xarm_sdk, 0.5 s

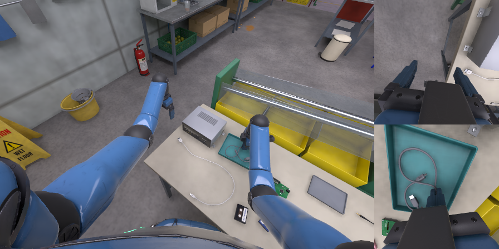R 571 -246 823, 1 0 -100, 100 2 1, 3. L 691 218 905, 0 0 -100, -51 -86 0, 94. Base. Camera 104 10 1606, 59 8 -80, 14 -99 0
right.set_servo_cartesian([570.8, -245.9, 823.1, 179.7, 0.1, 91.1])
right.set_gripper_position(30)
left.set_servo_cartesian([690.6, 217.9, 905.1, -180.0, 0.0, -31.0])
left.set_gripper_position(850)
base.move(0.0, 0.0, 0.0)

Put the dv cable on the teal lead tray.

right.set_servo_cartesian([571.3, -244.1, 822.0, 179.7, 0.1, 91.3])
right.set_gripper_position(0)
left.set_servo_cartesian([690.3, 217.9, 905.2, -180.0, 0.0, -31.0])
base.move(0.1, 0.0, 0.0)
